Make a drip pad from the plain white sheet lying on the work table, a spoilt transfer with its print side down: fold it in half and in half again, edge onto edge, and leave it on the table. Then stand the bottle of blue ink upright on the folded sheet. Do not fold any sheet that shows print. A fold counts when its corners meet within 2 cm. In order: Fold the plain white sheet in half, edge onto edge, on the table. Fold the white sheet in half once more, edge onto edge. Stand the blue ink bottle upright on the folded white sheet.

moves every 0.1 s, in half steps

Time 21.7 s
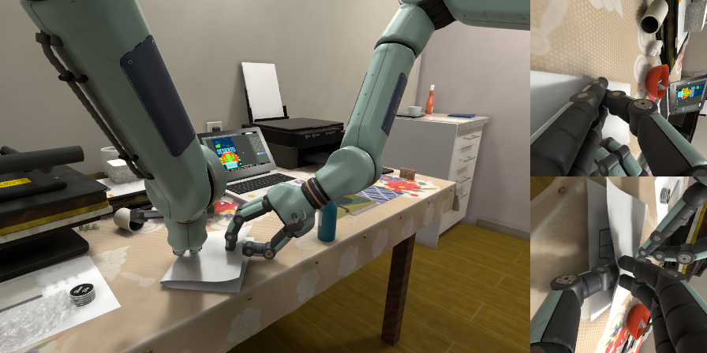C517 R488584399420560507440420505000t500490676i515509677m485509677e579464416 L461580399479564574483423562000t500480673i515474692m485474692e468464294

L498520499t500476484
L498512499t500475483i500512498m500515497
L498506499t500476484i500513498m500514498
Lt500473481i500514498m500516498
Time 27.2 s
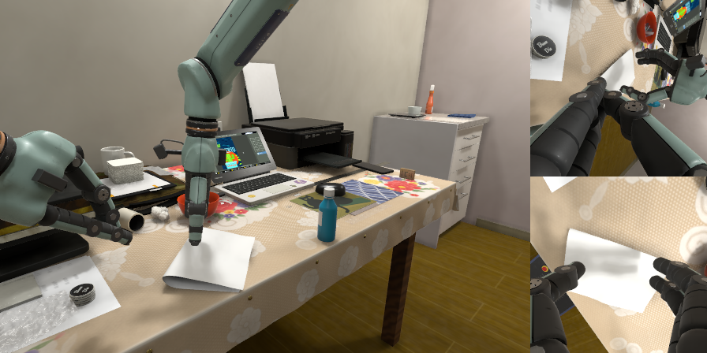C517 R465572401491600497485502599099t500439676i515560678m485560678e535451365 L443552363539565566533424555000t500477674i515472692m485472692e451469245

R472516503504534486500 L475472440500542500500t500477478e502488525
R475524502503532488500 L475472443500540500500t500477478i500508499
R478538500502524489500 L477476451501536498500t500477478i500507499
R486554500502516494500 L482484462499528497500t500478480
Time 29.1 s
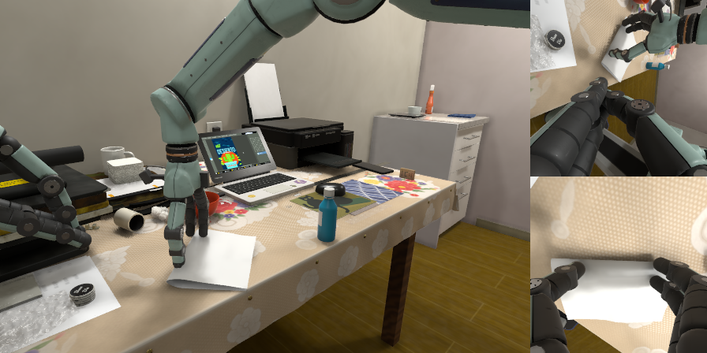C517 R462583401500600500508500600099t500439676i515560678m485561678e528470360 L438546349558564550548423542000t500479674i515474691m485474691e452469251

R553486492
R561496495
R557504494
R544516495
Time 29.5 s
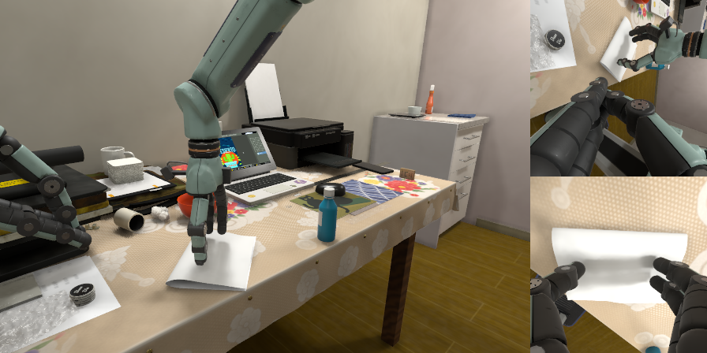C517 R474582400500600500508500600099t500439676i515560678m485561678e531457359 L438546349558564550548423542000t500479674i515474691m485474691e452469251

R529524495
R513526499
R504524501
R500518500
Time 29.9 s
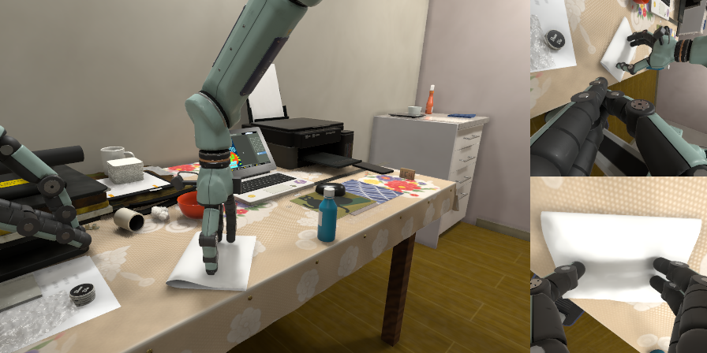C517 R477587399500600500508500600099t500439676i515560678m485561678e531458360 L438546349558564550548423542000t500479674i515474691m485474691e452469251

R500510500500494500500
R501504498500482500500
R502504497500468500500
R503504495500454500500
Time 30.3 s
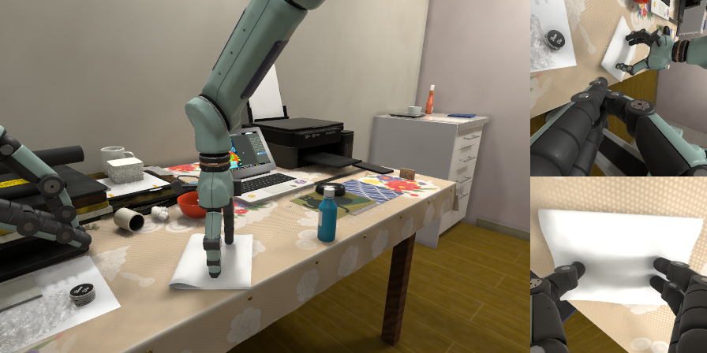C517 R478588399500600501496499600099t500439676i515561678m485561678e531458361 L438546349558564550548423542000t500479674i515474691m485474691e452469251

R505502492497444501500
R505502492497440501500
R504502493497440501500
R505502492498440499500
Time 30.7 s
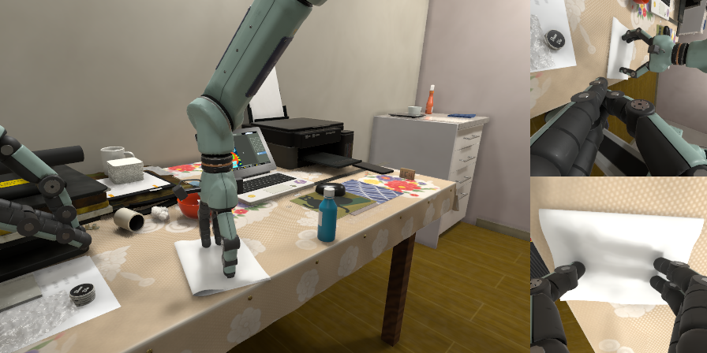C517 R479588398500600501456499590100t500439676i515561678m485561678e533456364 L438546349558564550548423542000t500479674i515474691m485474691e452469251

R507502490498440499500
R508502488498440499500m500499500
R509502487498440499500
R509502487498438499500
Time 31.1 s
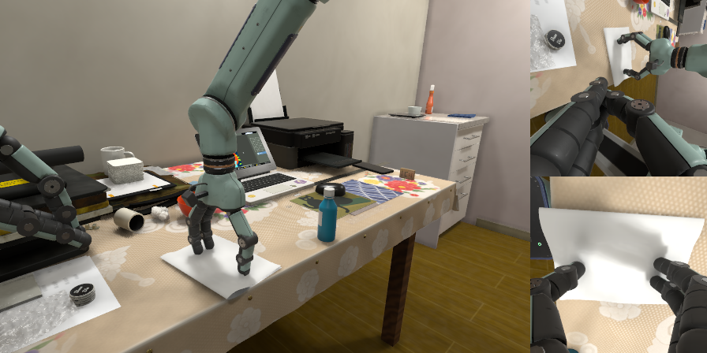C517 R480588396500600501422499563100t500439676i515561678m485561678e535454368 L438546349558564550548423542000t500479674i515474691m485474691e452469251

R509502487498438499500i500499501
R510502488498440499500
R510502485498440499500
R512502486498440499500
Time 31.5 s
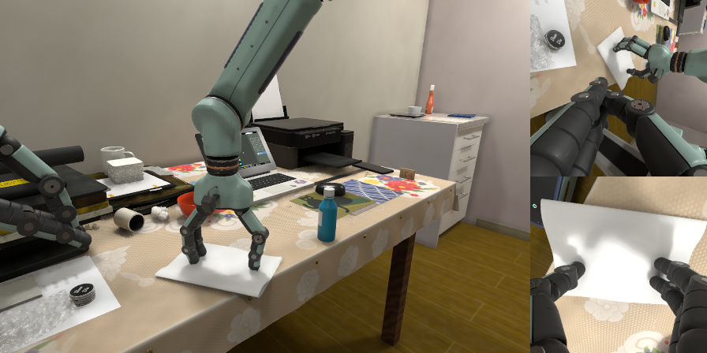C517 R482588393499600500403499523100t500439676i515562678m485560678e538452371 L438546349558564550548423542000t500479674i515474691m485474691e452469251

R513502484498440499500i500497500
R513502484499440497500
R513502484501440498500
R511502483501440498500m500501500
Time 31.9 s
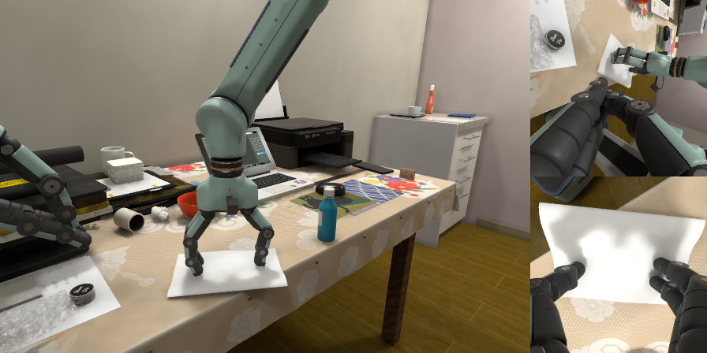C517 R484588390499600500402499480099t500439676i515560678m485560678e540450374 L438546349558564550548423542000t500479674i515474691m485474691e452469251

R512502482499442497500
R513502484499444497500
R512502486500450500500
R509502489500464500500
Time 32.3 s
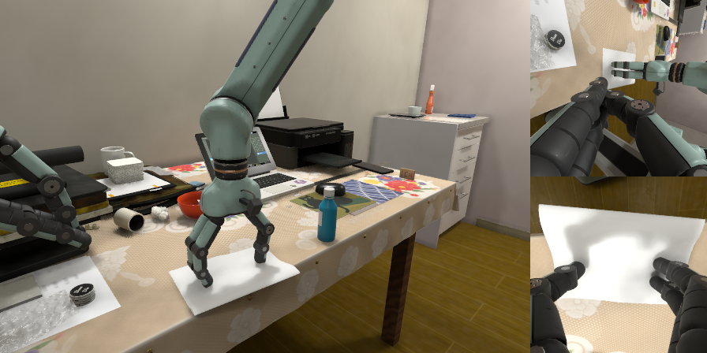C517 R486588387499600500418499443099t500439676i515560678m485560678e542449377 L438546349558564550548423542000t500479674i515474691m485474691e452469251

R507502493501478498500
R502502497501490498500
hold
hold
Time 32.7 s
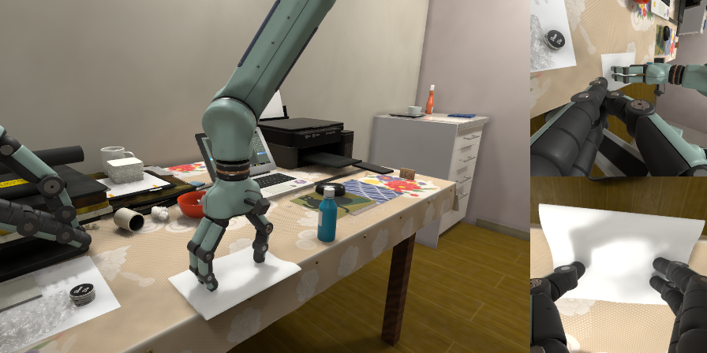C517 R487588386499600500425499434099t500439676i515560678m485560678e543449377 L438546349558564550548423542000t500479674i515474691m485474691e452469251

R503488499500502500500i500498500m500499500
R506472499499506502500t500504500i500495500m500496500
R513456499500518507500t500507500i500493500m500492500
R522448495500530514500t500510500i500491500m500490500e530432484
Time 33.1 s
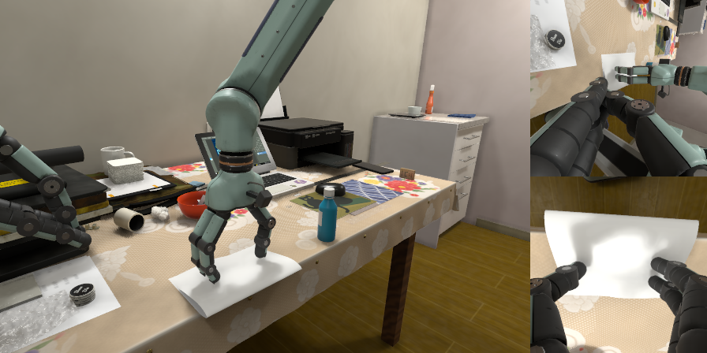C517 R488583386497600500421497439092t500442676i515556678m485557678e545444377 L438546349558564550548423542000t500479674i515474691m485474691e452469251

R532450492498544521500t500509500i500489500m500489500
R540460490498556525500t500507500i500489500m500488500
R544472488499558528500t500508500i500488500m500488500
R544482488499556531500t500509500i500488500m500488500
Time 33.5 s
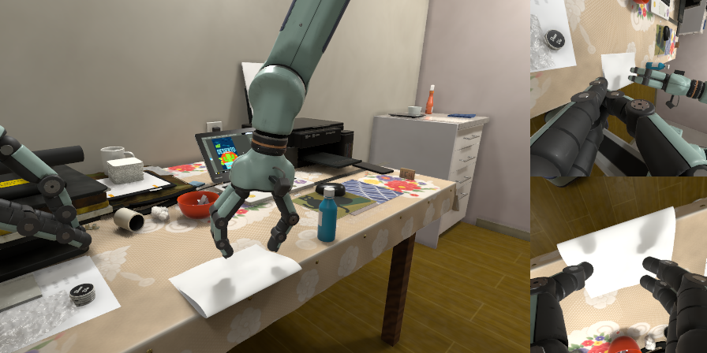C517 R495574383480598503406481471068t500452676i515543678m485543678e552429371 L438546349558564550548423542000t500479674i515474691m485474691e452469251

R542490487499552531500t500510500i500488500m500488500 L507502504
R541498489499548531500t500511500i500488500m500488500 L517506511
R538500489499546531500t500511500i500495500m500495500 L530510517
R537502491499544531500t500510500i500495500m500495500 L543514526
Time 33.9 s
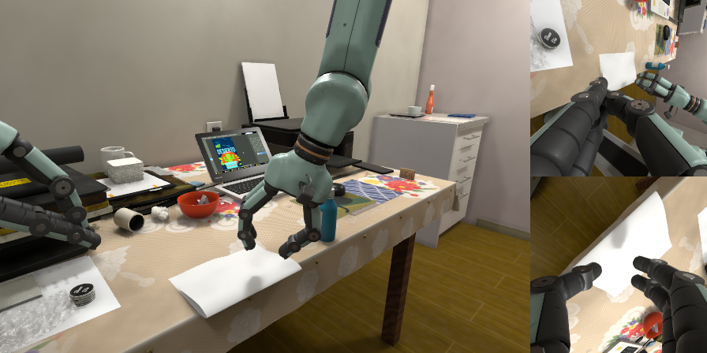C517 R504573381461591513409460507042t500465677i515530678m485530678e552423363 L441547351558564550548423542000t500479674i515474691m485474691e452469251

R535502490500542529500t500505500m500497500 L553518532
R535504490500544529500t500501500i500499500m500499500 L560520537
R537504488502544530500t500508497i500492498m500493498 L565522540
R537506488502544530500t500502500i500499500m500499500e451544465 L568522542e500506514
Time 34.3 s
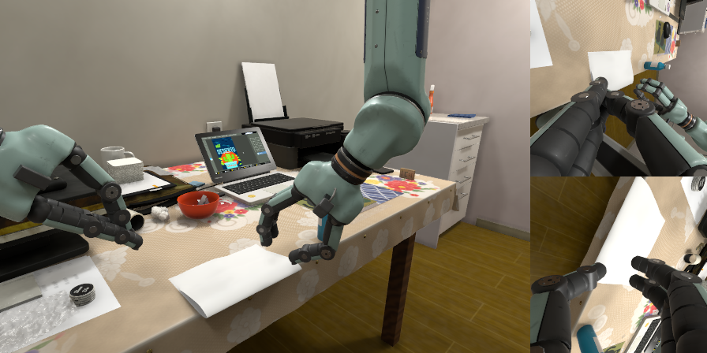C517 R511573379449581528426442534032t500472676i515526678m485527678e547428361 L453551359558564550548423542000t500479674i515474691m485474691e452468254

R534508489504544531500t500504499i500497499m500497499e434560433 L570524543
R529510488508544532500t500498502i500503501m500502501e428574427 L570524543
R522516488515538529500t500498501e430588425 L568522542
R515524491521530523500e433598416 L565520540
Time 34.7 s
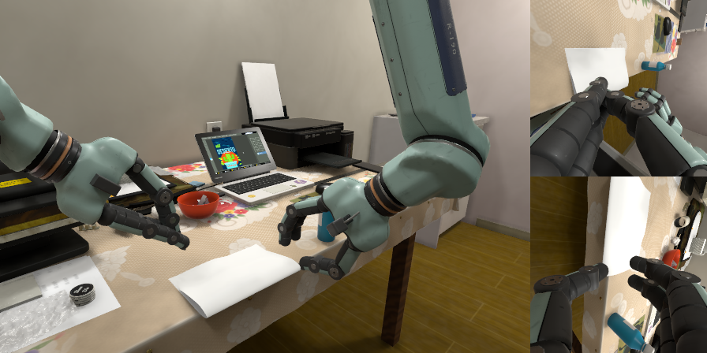C517 R518575377445568548453427549030t500473676i515526678m485526678e534442348 L468556368558564550548423542000t500479674i515474691m485474691e453470258

R508528491525526521500 L558520536
R503530492528526519500 L551522531
R500534493533524515500 L545526527
R499538494534522513500 L541528525
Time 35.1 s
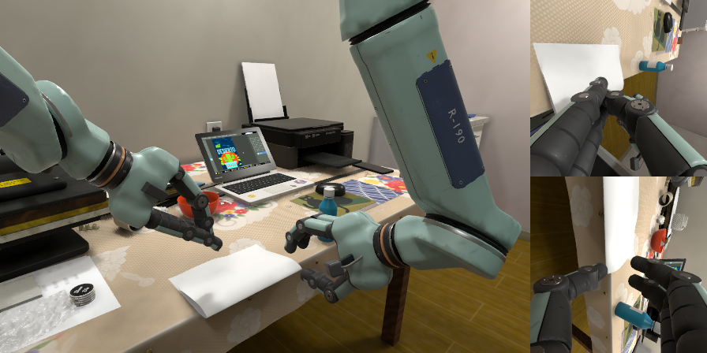C517 R519580377448549570472413540032t500472677i515527678m485526678e524463327 L479561375558564550548423542000t500479674i515474691m485474691e454472264

R496540495534522513500 L535536520
R494544498538524515500e497618421 L526554515
R491542503536524514500 L518566512
R487532513525518509500 L507566507
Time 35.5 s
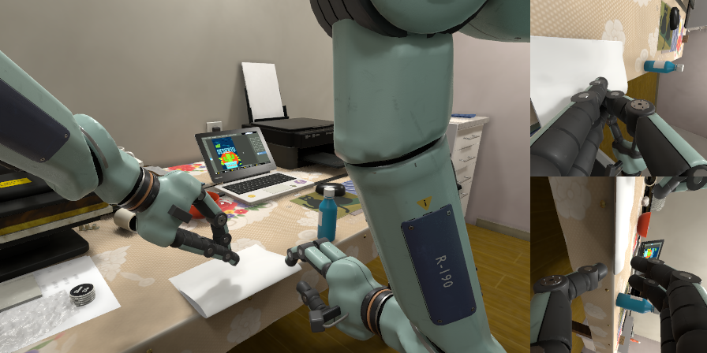C517 R518588377457524587486403519032t500472677i515527678m485526678e522487310 L485572378558564550548423542000t500479674i515474691m485474691e454479269

R481520521513510506500 L503554502
R478510526506504502500 L500540500
R478506526 L500528500t500475479i500507499m500507499
R482502520500500500500e495498526 L500518500t500475481m500508499
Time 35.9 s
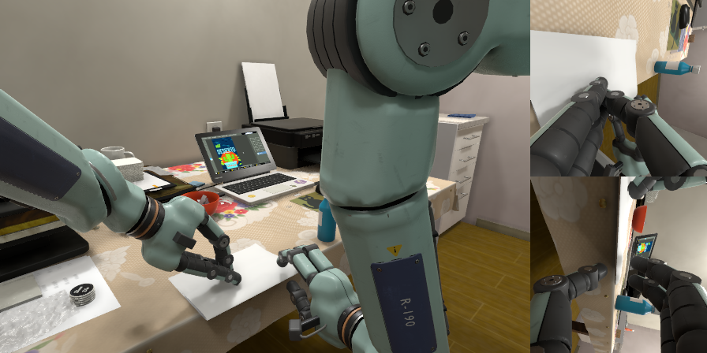C517 R514591382461517591489402513032t500472677i515527678m485526678e522493311 L486581379558564550548423542000t500479674i515474691m485474691e454486271

R490500512 L498510499t500474481i500508499
Lt500474482i500509499m500509499
L500506500t500475483i500511498m500511499
Li500513498m500513498
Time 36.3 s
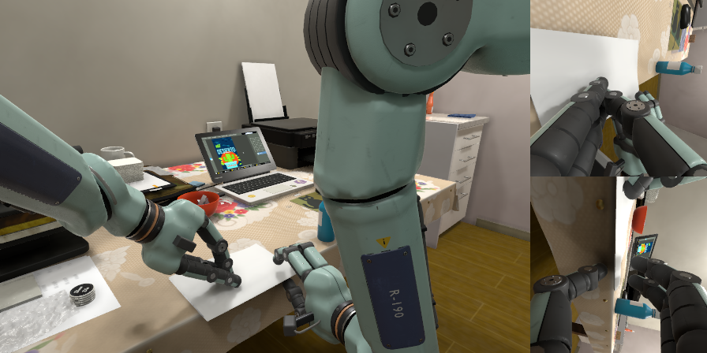C517 R513591384461517591489402513032t500472677i515527678m485526678e522493313 L486581378558564551548423542000t500478675i515475691m485474692e454486271

Lt500476483i500515498m500515498
Rt500504500i500496500m500496500 Lt500477484i500516497m500514498
Rt500510501i500492501m500492501 Lt500478485i500518496m500511499
Rt500511501 Lt500479486i500520496m500513498
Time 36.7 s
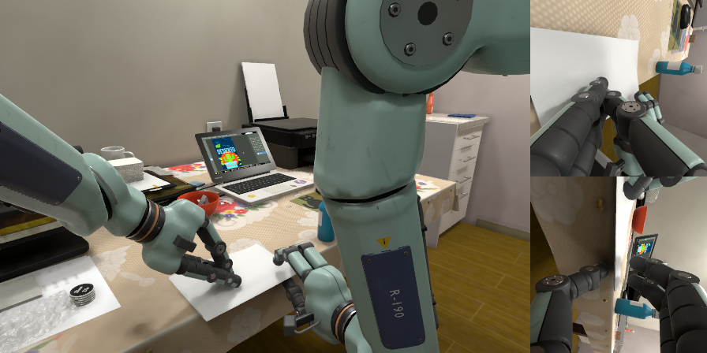C517 R513591384461517591489402513025t500476677i515523678m485523678e522493313 L486582379558564551548423542000t500478676i515475691m485474692e454486271

Rt500512500i500491500m500491500 Lt500478486i500522495m500511498
Rt500513498i500489498m500490498 Li500523494m500513498
Rt500515496i500490498m500490498 Lt500480487m500509499
Rt500516494 Lt500482488m500513498
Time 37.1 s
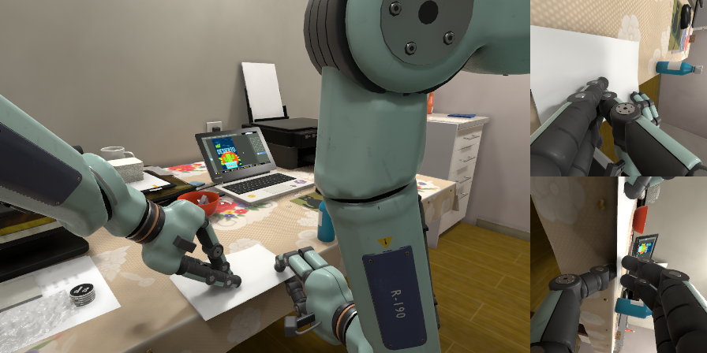C517 R513591383461517591489402514003t500488677i515513678m485513678e522493313 L486582378557564551548423542000t500476675i515475691m485474691e454487271

Rt500515494 Li500518496m500511498
Rt500511495 Li500514498m500515498
Rt500502498 Li500513498m500514498
Rt500497500 Lm500519496
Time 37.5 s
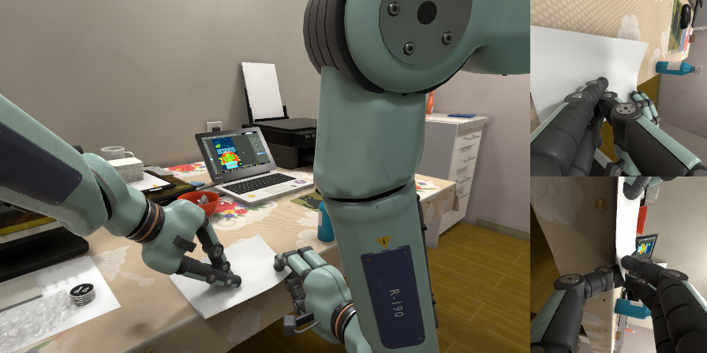C517 R513591384461517591489402514000t500495675i515512678m485512678e522493313 L486582379558564550548423542000t500476675i515475691m485474691e454487271

Rt500497501 Lt500482488m500526494
Rt500497501 Lm500521496
Rt500495501 Lm500516497
Rt500493501 Lm500514497
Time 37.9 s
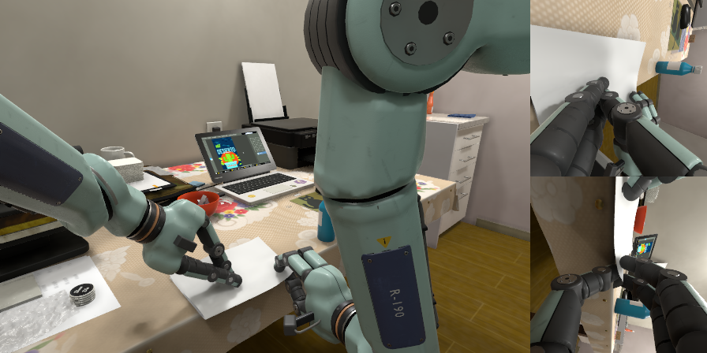C517 R513591384461517591489401513000t500492675i515510678m485510677e522493313 L486582379558564551548423542000t500477676i515476691m485474691e454487271

Rt500491502
Rt500491503
Rt500491504 Lm500515497
R499504502t500491505 Lm500517497
R499502502t500493505 Lm500519496
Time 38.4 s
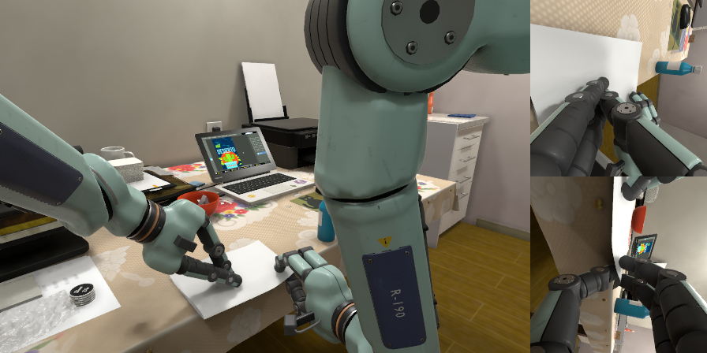C517 R513590384461516591489401513000t500490675i515509677m485509677e522493313 L486582379558564551548423542000t500477676i515476691m485474691e454487271

R497500501504498493500 Lm500520495
R496494502509498487500t500493505 Lm500522495
R494486501517496478500t500494503 Li500513498m500523494
R493476500524492470500t500495501 Li500514498m500523494
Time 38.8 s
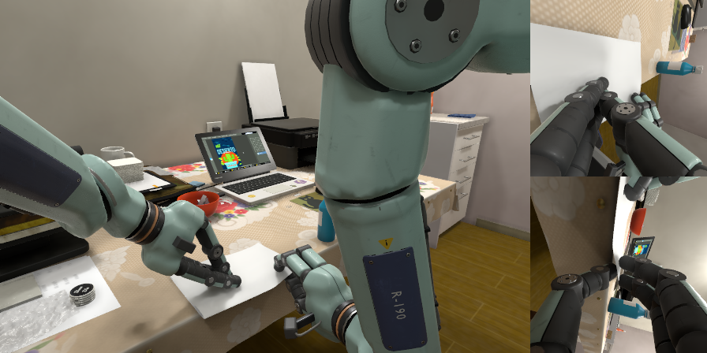C517 R513589383461514591480402507000t500487679i515509677m485509677e522492312 L485582378558564551548423542000t500476675i515475691m485475691e454487271

R494472498530492465500t500500498e502504489 Li500516497
R493470496532492461500t500504496e502502489 Li500517497m500515497
R491472492532492461500t500505497e502502489 Li500519497m500513498
R489470491532490461500 Li500521496
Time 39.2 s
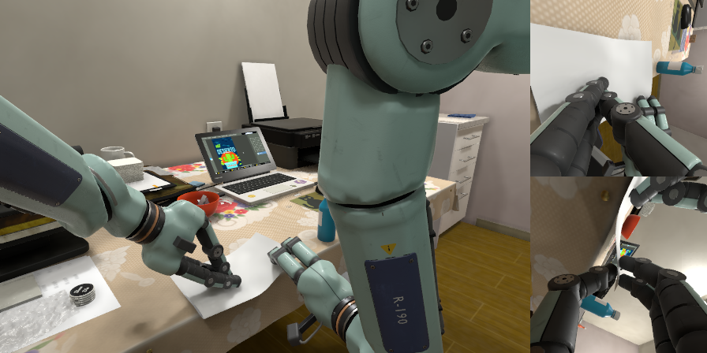C517 R511582382458505590455412484000t500488676i515509677m485509677e523492309 L486582379557564551548423542000t500475675i515475691m485475691e454487271

R488472490532490461500 Li500524495
R486474488532490461500 Lm500515498
R484476487532492461500 Li500525494m500517497
R483478486532492461500e502500494 Li500526494m500518497
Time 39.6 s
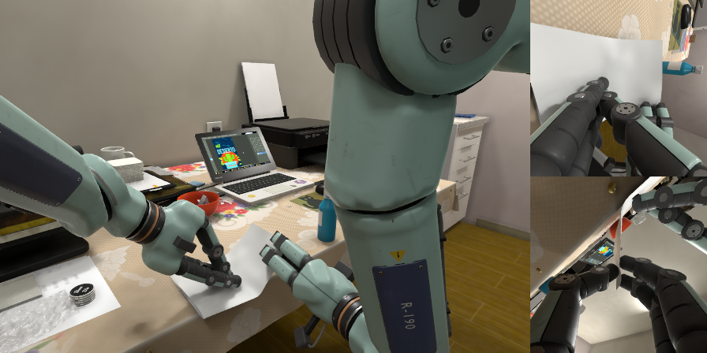C517 R508577380452498588434435462000t500489676i515509677m485509677e523492306 L486582379558564551548423542000t500476675i515476691m485475691e454487271

R481480485532492461500e500498500 Lm500519497e497508498
R481484485531490460500e500498500 Li500528493m500521496
R479486484531490460500e500498500 Li500517497
R478486483532490461500e500498500 Li500514498m500519496
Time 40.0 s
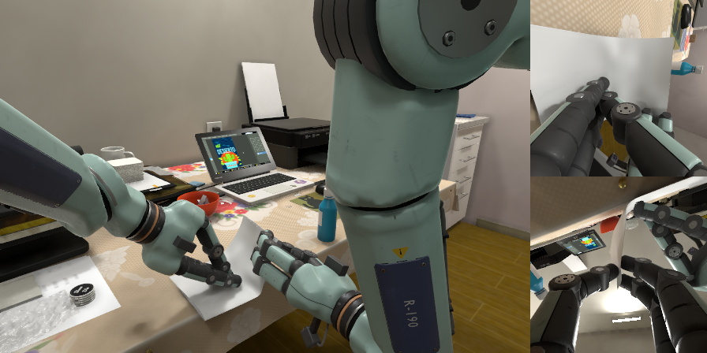C517 R504573376445493583423467446000t500489676i515509677m485509677e523491306 L486582379558564550548423542000t500476675i515476691m485476691e454487270

R477490480531492463500 Li500513498m500521496
R477492480531492463500 Li500513498m500522495
R474496481532490461500 Li500516497m500524495
R476498482532490461500e497498512 Li500517496m500526494
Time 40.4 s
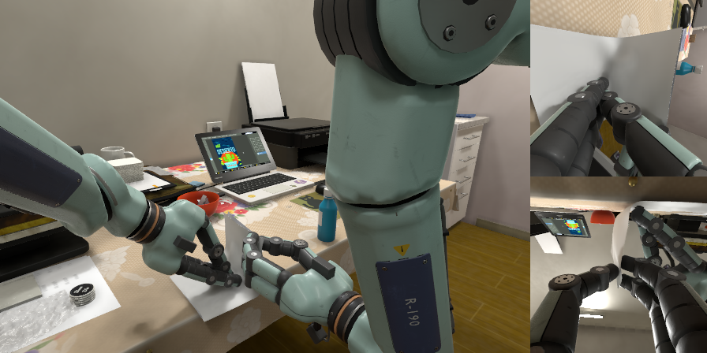C517 R498571372437491578422503437000t500489676i515509677m485509677e523491306 L486582379558564551548423542000t500476675i515476691m485476691e454487270

R478500483529492464500e496494517 Li500518496m500517497
R479500484525492469500e496492517 Li500521495m500517497
R484498487520492477500 Li500524495m500519496
R493502493513496484500 Li500517497m500521496
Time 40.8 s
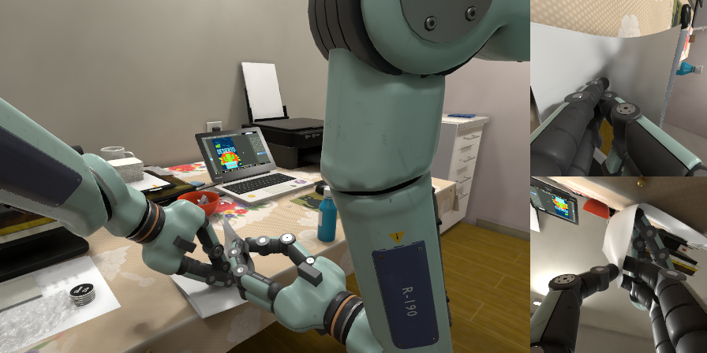C517 R494571369431493572430532437000t500489676i515509677m485509677e523490310 L486582379558564551548423542000t500476675i515476691m485476691e454487270

R495500497507498493500 Li500514498m500522495
R498500499502498497500 Li500516497m500524495
Li500517497m500526494
Li500518497m500528493
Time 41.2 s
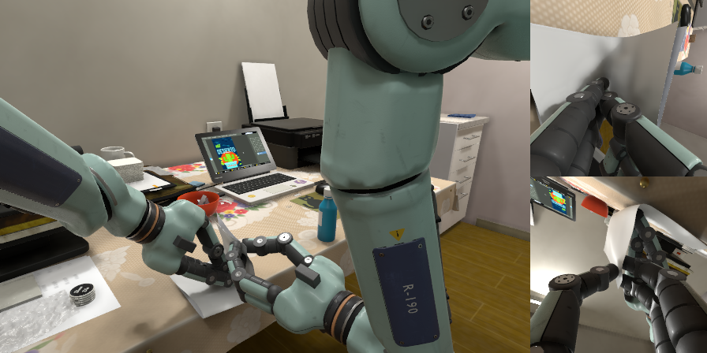C517 R493571368430493571432537437000t500489676i515509677m485509677e522489310 L486582379558564551548423542000t500476675i515476691m485476691e454487270

Li500520496m500529493
L498502499i500517497m500526494
L498496499i500519496m500515497
R498500499501500498500 L491486499t500482488i500521496m500512498
R497502498504500493500 L481476500t500482488i500522495m500512498
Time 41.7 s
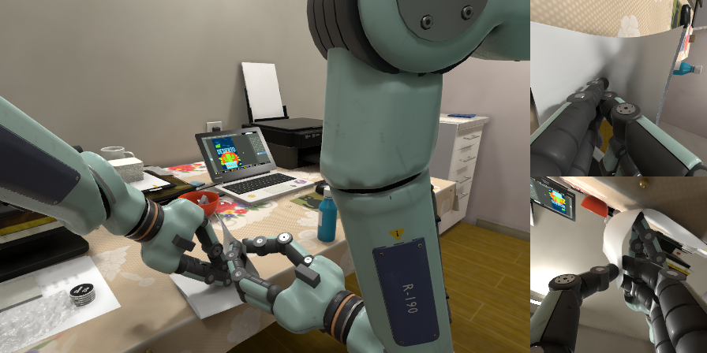C517 R493571368430493571432537437000t500489676i515509677m485509677e522489310 L485581378558564550548423542000t500476675i515475691m485475691e454486270

R494504494510498488500 L465464499i500511498
R489506491514496483500 L449454498i500508499m500513498
R488510490517494478500e496496521 L442446493i500507499m500513498
R486510488519494474500e495494530 L443440489t500484488i500507499m500512499
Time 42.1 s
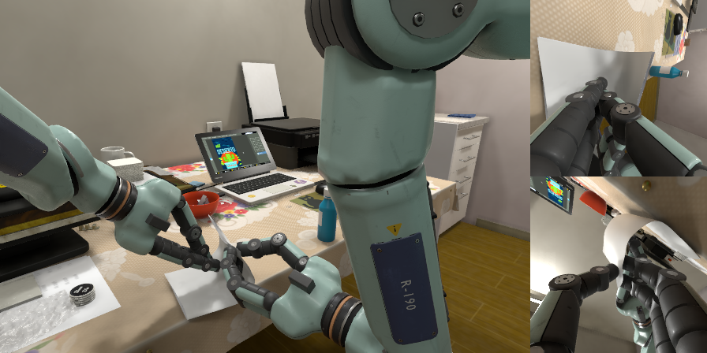C517 R491572366428495569439551440000t500489676i515509677m485509677e522489313 L475572378557564551548423542000t500475675i515473691m485474691e454481269

R486510488520494473500 L448438485i500509499
R484510487520492473500 L454438482t500484487i500508499m500511499
R484512487520492473500 L463448483t500483485m500508499
R484514487521492471500 L476464489t500482484m500510499
